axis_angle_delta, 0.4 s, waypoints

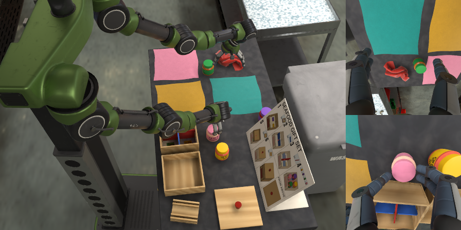R 464 203 92, -1 0 -100, 38 -92 0, 52, tips 0 -34 145, 12 35 146, -12 35 146. L 541 520 211, 0 0 -100, -100 0 0, 126, tips 0 75 145, 12 -74 147, -12 -74 147. Base. Camera 429 -766 1566, -9 57 -81, 100 7 -7

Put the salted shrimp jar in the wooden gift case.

right position: -0.2 0.0 -1.6; rotation: 0.01 -0.01 -1.00 23.1; gripper: 6.4; thumb: 0.0 -0.7 0.0; index: 0.0 0.5 0.0; middle: 0.0 0.5 0.0
left position: 0.0 0.0 0.0; rotation: 0.92 0.38 -0.07 0.1
base: 0.0 0.0 0.0
